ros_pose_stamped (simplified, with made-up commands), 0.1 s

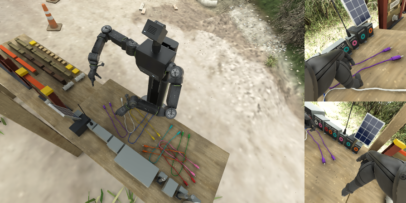R 393 -350 171, -2 26 -97, 100 9 0, 61, tips 13 -11 103, 13 89 104, 5 37 63, -8 34 56, -18 32 50. L 473 -35 91, -9 -30 -95, -96 29 0, 16, tips 14 -19 90, 14 -59 91, 5 -36 62, -8 -34 55, -18 -32 50. Base. Camera 838 416 1182, -48 -23 -85, -56 83 9
right_pose: {position: {x: 0.3927, y: -0.3498, z: 0.1713}, orientation: {x: -0.668, y: -0.733, z: -0.089, w: 0.097}}
right_gripper: {position: 0.0607}
right_thumb: {thumb_x: 0.0127, thumb_y: -0.0106, thumb_z: 0.1032}
right_index: {index_x: 0.0128, index_y: 0.0888, index_z: 0.1039}
right_middle: {middle_x: 0.0047, middle_y: 0.0365, middle_z: 0.0626}
right_ring: {ring_x: -0.0085, ring_y: 0.0340, ring_z: 0.0558}
right_little: {little_x: -0.0177, little_y: 0.0324, little_z: 0.0502}
left_pose: {position: {x: 0.4730, y: -0.0354, z: 0.0913}, orientation: {x: 0.588, y: -0.793, z: 0.092, w: 0.127}}
left_gripper: {position: 0.0158}
left_thumb: {thumb_x: 0.0139, thumb_y: -0.0195, thumb_z: 0.0904}
left_index: {index_x: 0.0141, index_y: -0.0593, index_z: 0.0913}
left_middle: {middle_x: 0.0048, middle_y: -0.0364, middle_z: 0.0624}
left_ring: {ring_x: -0.0085, ring_y: -0.0341, ring_z: 0.0553}
left_little: {little_x: -0.0177, little_y: -0.0324, little_z: 0.0502}
base: {forward: 0.0000, left: 0.0000, turn_left: 0.000}

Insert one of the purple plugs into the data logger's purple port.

right_pose: {position: {x: 0.3927, y: -0.3496, z: 0.1714}, orientation: {x: -0.667, y: -0.733, z: -0.089, w: 0.097}}
right_gripper: {position: 0.0604}
right_thumb: {thumb_x: 0.0125, thumb_y: -0.0103, thumb_z: 0.1033}
right_index: {index_x: 0.0128, index_y: 0.0889, index_z: 0.1042}
right_middle: {middle_x: 0.0047, middle_y: 0.0365, middle_z: 0.0625}
right_ring: {ring_x: -0.0086, ring_y: 0.0333, ring_z: 0.0554}
right_little: {little_x: -0.0175, little_y: 0.0324, little_z: 0.0502}
left_pose: {position: {x: 0.4863, y: -0.1043, z: 0.0776}, orientation: {x: 0.574, y: -0.802, z: 0.095, w: 0.135}}
left_gripper: {position: 0.0157}
left_thumb: {thumb_x: 0.0139, thumb_y: -0.0194, thumb_z: 0.0904}
left_middle: {middle_x: 0.0047, middle_y: -0.0365, middle_z: 0.0624}
left_ring: {ring_x: -0.0086, ring_y: -0.0343, ring_z: 0.0552}
left_little: {little_x: -0.0175, little_y: -0.0324, little_z: 0.0502}
